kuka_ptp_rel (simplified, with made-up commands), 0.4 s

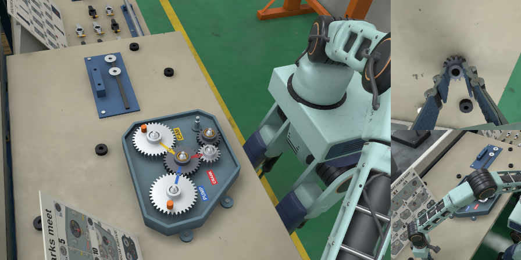R joints -64 56 -16 74 16 52 19, 377 497 38, 0 0 -100, -45 89 0, 27. Torso joints 405. Base. Camera 605 551 828, -27 -60 -75, -94 34 7

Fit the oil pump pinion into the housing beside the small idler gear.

PTP_REL {A1 -0.23, A2 -2.70, A3 -0.37, A4 0.10, A5 -0.70, A6 2.53, A7 0.39}
GRIP(14.0)
